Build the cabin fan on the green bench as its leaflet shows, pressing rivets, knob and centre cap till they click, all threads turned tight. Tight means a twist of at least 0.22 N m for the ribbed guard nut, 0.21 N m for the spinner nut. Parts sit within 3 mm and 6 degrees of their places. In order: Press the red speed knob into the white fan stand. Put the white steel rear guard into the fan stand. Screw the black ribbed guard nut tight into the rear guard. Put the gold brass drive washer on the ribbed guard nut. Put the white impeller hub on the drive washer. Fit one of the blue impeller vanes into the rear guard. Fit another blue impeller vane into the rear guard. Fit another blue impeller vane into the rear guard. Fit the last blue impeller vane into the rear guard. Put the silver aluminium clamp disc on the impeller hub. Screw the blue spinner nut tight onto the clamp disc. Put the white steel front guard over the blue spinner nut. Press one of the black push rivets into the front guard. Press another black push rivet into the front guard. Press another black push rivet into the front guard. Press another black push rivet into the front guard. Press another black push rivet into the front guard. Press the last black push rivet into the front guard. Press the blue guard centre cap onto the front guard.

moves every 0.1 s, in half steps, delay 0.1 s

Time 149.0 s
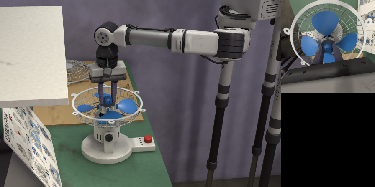C528 R478683585500600500402500481029e566623566

R502500500502616500500
R502500502502614500500e500522494
R502500502502614500500
R502500502502616500500e500518496
R502500500502616500500
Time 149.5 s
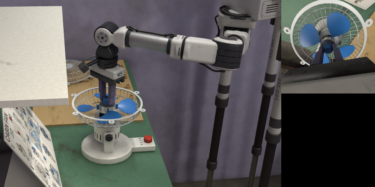C528 R478683585500600499434501575029e566629564

R502500500502616500500
R502500500502616500500e500520496
R504500500502616500500
R504500500502616500500e498514498
R504500500502616498500
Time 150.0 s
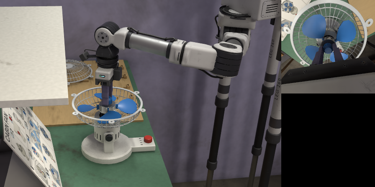C528 R478683585499600499532501595029e565634563

R504500500502616498500e500514498
R502500498502616498500
R502500498502616498500e494514500
R502500498502614498500
R502500498500614498500e496512500
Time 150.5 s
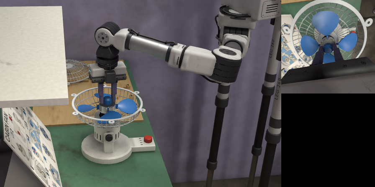C528 R478683585499600500598501520029e565638563

R502500498500616500500e498508500
R502500498500616500500
R500500498500616500500e498508500
R500500498500616500500
R500500498500616500500e498508500
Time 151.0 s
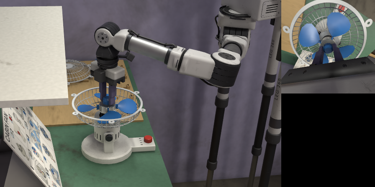C528 R478683585500600500559500419029e564642562

R500500498502616500500
R500500500502612500500e498508500
R500500500502578500500
R500500500502534500500
hold
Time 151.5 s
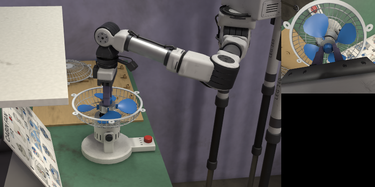C528 R478683585500600499487500401029e564644562

hold
R500500500502500500513
hold
hold
hold
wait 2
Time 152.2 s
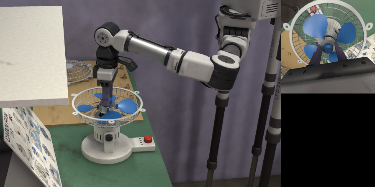C528 R478683585500600500487500401042e564644562

R500500500500496500500
R500500500500462500500e502494500
R500500500500420500500
R500500500498392500500e502490500
R500500500498386500500
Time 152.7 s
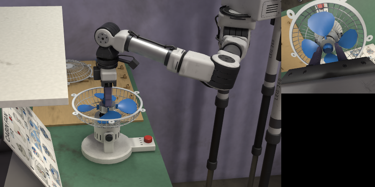C528 R478683585500600500524500403042e564643562

R500500500500384500500e504484500
R500500500500384500500
R500500500500384498500
R500500502500384498500e498488502
R500500500498384500500
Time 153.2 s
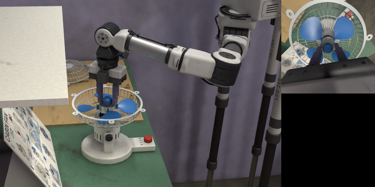C528 R478683585500600501598500482042e565640562

R500498500498384500500e504486500
R500500500500386500500
R500500500500386500500e500482502
R500502498500384500500
R500498500498384498500e502482502
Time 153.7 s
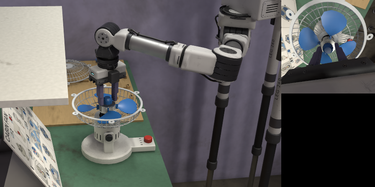C528 R478683585499600500565500576042e565636563

R500500500500384498500
R500500500500384500500e504480502
R500500498500384500500
R500498500498384500500e502478504
R500500500498386500500
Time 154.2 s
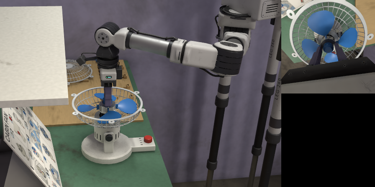C528 R478683585500600500467500595042e566632563

R500500500500386500500e502478504
R500500500500384500500
R500500500500384500500e500474506
R500500500500384500500
R500498500500384500500e502476506
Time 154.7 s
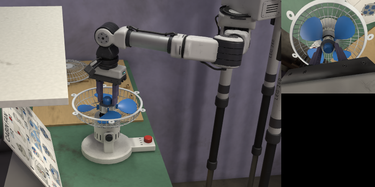C528 R478683585500600500405500530042e566627564

R502500500500384500500
R500500500500384500500e502472508
R500500500500386500500
R500500500500388500476e499470510
R500500500500422500500
